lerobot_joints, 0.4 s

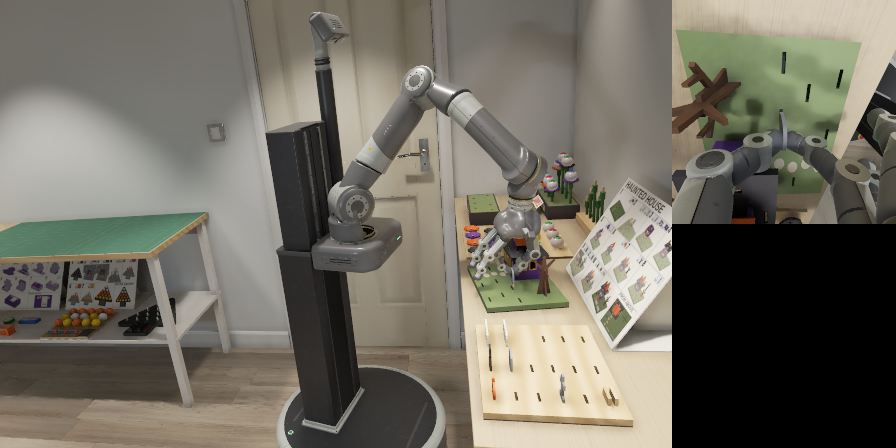R joints -42 36 -60 111 16 75 101, 522 -21 77, -12 8 -99, -92 -38 8, 0, tips 0 -12 175, 30 95 177, 0 10 177, -30 96 176. Torso joints 658. Base. Camera 685 -1289 649, -45 84 -31, 89 43 -12
{"j1.pos": -41.8, "j2.pos": 35.6, "j3.pos": -59.5, "j4.pos": 110.7, "j5.pos": 16.1, "j6.pos": 75.4, "j7.pos": 101.0, "grip.pos": 0, "thumb_x.pos": 0.0, "thumb_y.pos": -11.6, "thumb_z.pos": 175.2, "index_x.pos": 30.3, "index_y.pos": 94.7, "index_z.pos": 176.5, "middle_x.pos": 0.0, "middle_y.pos": 9.8, "middle_z.pos": 177.5, "ring_x.pos": -30.3, "ring_y.pos": 95.6, "ring_z.pos": 175.7, "t1.pos": 658.3, "forward.pos": 0.0, "left.pos": 0.0, "turn_left.pos": 0.0}

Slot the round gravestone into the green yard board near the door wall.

{"j1.pos": -41.4, "j2.pos": 36.6, "j3.pos": -59.0, "j4.pos": 109.7, "j5.pos": 15.5, "j6.pos": 76.5, "j7.pos": 101.0, "grip.pos": 0, "thumb_x.pos": 0.0, "thumb_y.pos": 0.8, "thumb_z.pos": 169.5, "index_x.pos": 30.3, "index_y.pos": 94.4, "index_z.pos": 176.7, "middle_x.pos": 0.0, "middle_y.pos": -9.4, "middle_z.pos": 168.2, "ring_x.pos": -30.3, "ring_y.pos": 95.2, "ring_z.pos": 175.9, "t1.pos": 658.2, "forward.pos": 0.0, "left.pos": 0.0, "turn_left.pos": 0.0}
